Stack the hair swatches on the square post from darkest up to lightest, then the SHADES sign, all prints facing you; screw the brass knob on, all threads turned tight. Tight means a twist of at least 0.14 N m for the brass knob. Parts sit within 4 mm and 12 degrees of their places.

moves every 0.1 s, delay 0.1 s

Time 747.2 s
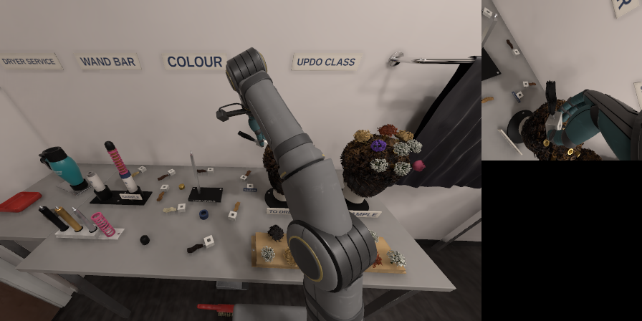C535 R514554355531595490506509599025t513520604i518558605m503559605e530553276

B501553500
B501559500
B500565500
B500569500
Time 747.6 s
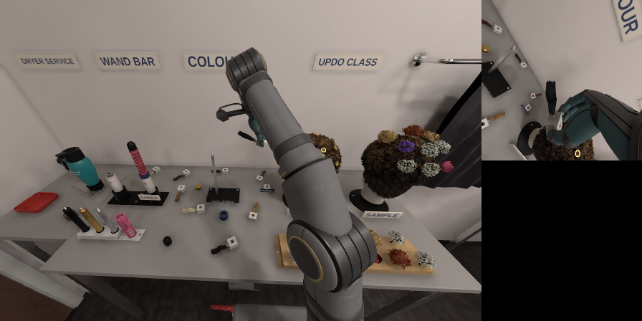C536 R511560356531595490505509600025t513520604i518558605m503559605e530559278

B501572499
B501574499
B501574500
B500573500
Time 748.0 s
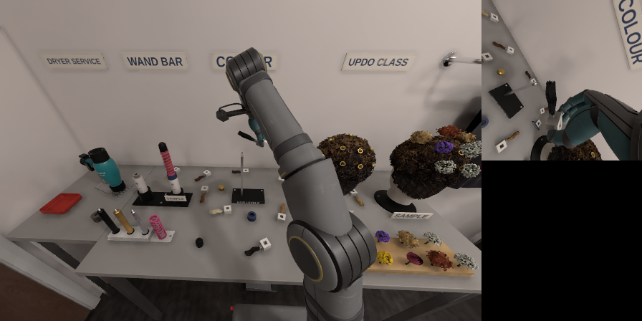C536 R516561357531595490505509600025t513520604i518558605m503559605e535559279

B500571500
B501568500
B501563500
B501557500
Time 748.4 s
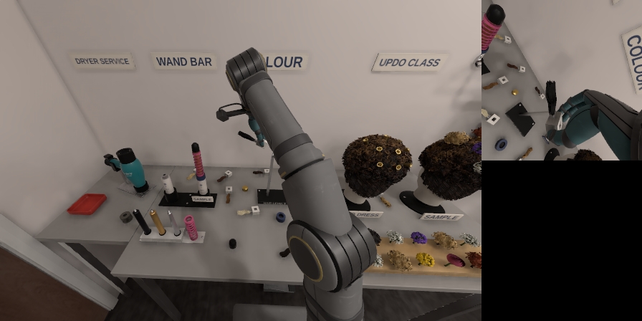C535 R513556355531595490505508600025t513520604i518558605m503559605e532555277

B500550500
R502499500 B500542500
B500534499
B500525500
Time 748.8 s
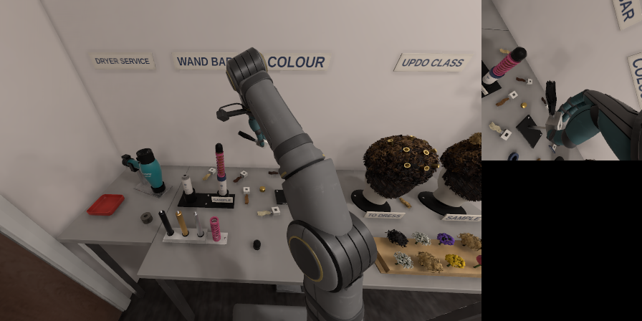C536 R514558359531595491504509600025t513520604i518558605m503559605e531556281

B500515500
hold
hold
hold
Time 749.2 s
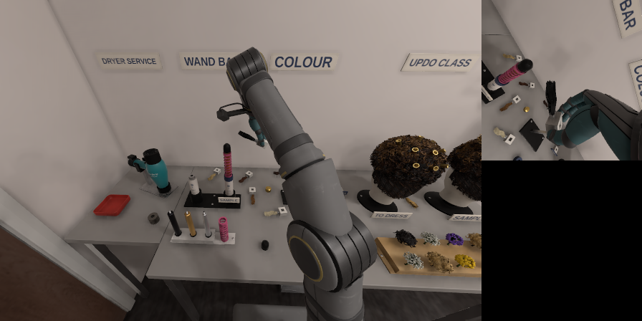C535 R515561360531595490506509599025t513520604i518558605m503559605e530560282

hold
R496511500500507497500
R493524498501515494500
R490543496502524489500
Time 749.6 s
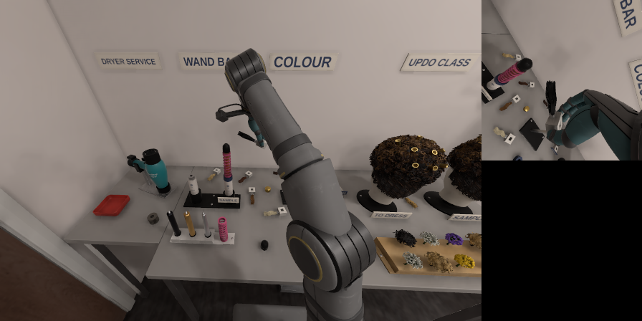C535 R515563360532594489508508599025t513520604i518558605m503559605e530560282

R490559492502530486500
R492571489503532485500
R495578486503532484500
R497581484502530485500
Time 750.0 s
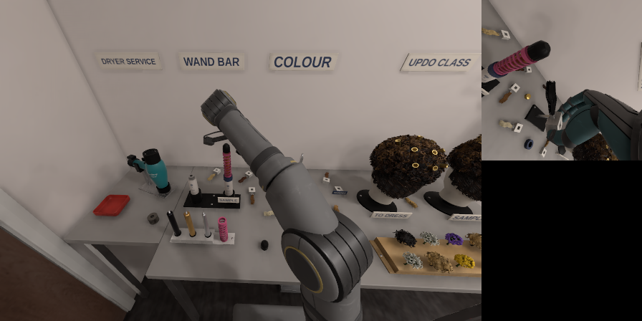C535 R512580357540590480538504592025t513520604i518558605m503559605e527560279

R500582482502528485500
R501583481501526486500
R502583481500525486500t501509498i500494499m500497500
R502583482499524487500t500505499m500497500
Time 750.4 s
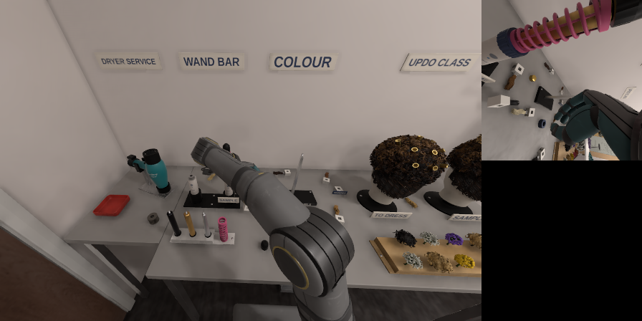C535 R512605352546583469563494578008t514532602i517550603m503555604e524561281

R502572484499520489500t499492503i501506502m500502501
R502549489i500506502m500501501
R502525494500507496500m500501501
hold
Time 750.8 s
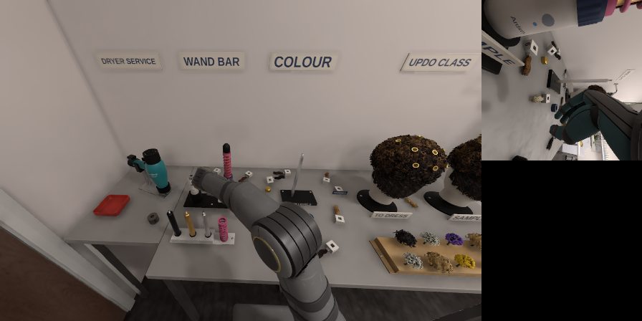C535 R512625347548578459576487564014t513527604i518553605m503555605e517566287

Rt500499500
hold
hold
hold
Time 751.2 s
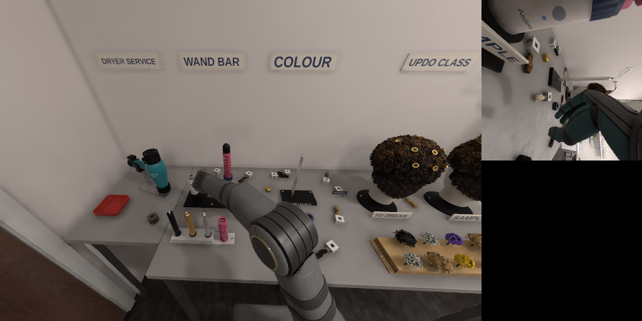C535 R512626346548577459577486563016t513525604i517554605m503554605e516567288

R511499508506500506500t500505500i500495500m500495500
R523498518512499512500
R538498532519499521500
R547498543524499527500t500504499i500497499
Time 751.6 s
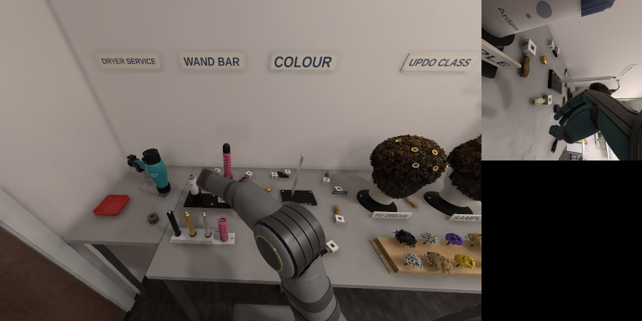C535 R515626349543583464577487562009t513529604i517550605m503550605e518566287

R549498553526500530500t500501500i500499500m500499500
R547498559526502530500t500503499i500497499m500498499
R540498566525503529500t500507498i500495499m500497499
R535499572523505528500t500499500i500501500m501500500
